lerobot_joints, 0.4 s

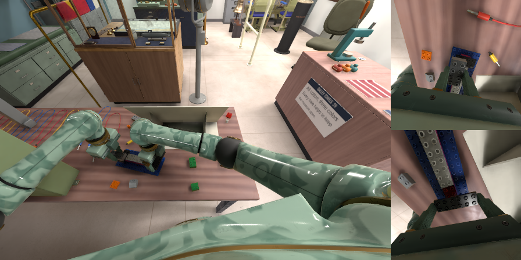R joints 52 -10 -68 66 79 -117 46, 419 93 62, 0 0 -100, 85 -52 0, 95. L joints 46 41 -50 97 97 -120 -33, 462 259 97, 0 0 -100, 91 -42 0, 30. Torso joints 384. Base. Camera 124 -16 614, 60 -14 -79, -23 -97 0
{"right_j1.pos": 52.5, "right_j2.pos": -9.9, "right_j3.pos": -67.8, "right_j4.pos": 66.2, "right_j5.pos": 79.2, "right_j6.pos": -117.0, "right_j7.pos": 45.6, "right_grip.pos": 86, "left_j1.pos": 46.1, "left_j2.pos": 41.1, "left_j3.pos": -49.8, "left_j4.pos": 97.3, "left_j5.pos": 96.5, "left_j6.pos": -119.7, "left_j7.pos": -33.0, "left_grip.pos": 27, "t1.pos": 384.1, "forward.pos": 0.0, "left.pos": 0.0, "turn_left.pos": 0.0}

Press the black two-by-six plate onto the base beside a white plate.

{"right_j1.pos": 53.2, "right_j2.pos": -14.2, "right_j3.pos": -68.5, "right_j4.pos": 58.5, "right_j5.pos": 76.0, "right_j6.pos": -111.4, "right_j7.pos": 37.2, "right_grip.pos": 77, "left_j1.pos": 46.1, "left_j2.pos": 41.1, "left_j3.pos": -49.8, "left_j4.pos": 97.3, "left_j5.pos": 96.6, "left_j6.pos": -119.7, "left_j7.pos": -33.0, "left_grip.pos": 19, "t1.pos": 384.1, "forward.pos": -0.2, "left.pos": 0.0, "turn_left.pos": 0.0}
